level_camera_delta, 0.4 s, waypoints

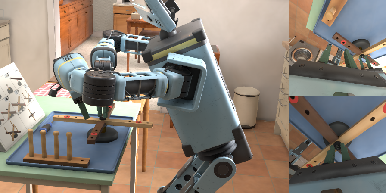R -161 650 1683, 0 100 0, -84 0 55, 20. L -209 571 1480, 32 94 11, -32 -1 95, 42. Base. Camera 759, 1 32 95, 100 -4 0

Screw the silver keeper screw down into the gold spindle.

R500501501500500500480 L500500500 B500500500
